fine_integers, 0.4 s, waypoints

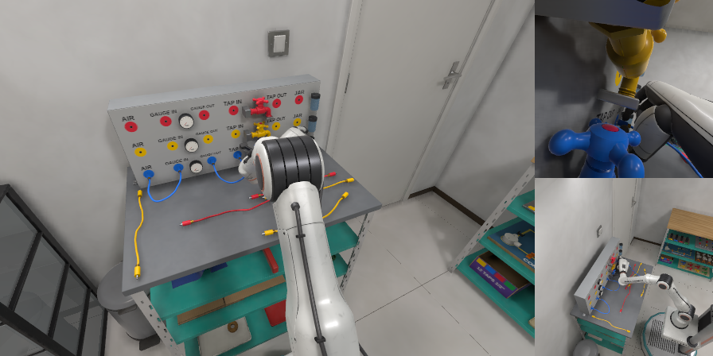R 786 -352 49, 47 -65 -60, 0 -68 73, 2, tips 22 50 154, 26 84 157, 9 63 90, -14 61 80, -32 59 73. Base. Head -23 38. Camera 21 121 586, 72 -31 -62, -40 -92 0
78607,-35231,4946,22589,2478,5705,219,2164,4989,15425,2593,8353,15665,910,6324,8986,-1438,6074,8008,-3173,5900,7267,0,0,0,-4095,6718

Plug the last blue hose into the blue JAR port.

77340,-35111,4782,22211,2324,7824,316,2311,4931,15423,2500,8432,15665,912,6040,10175,-1439,5865,8829,-3086,5651,8082,7,15,0,-3982,6737
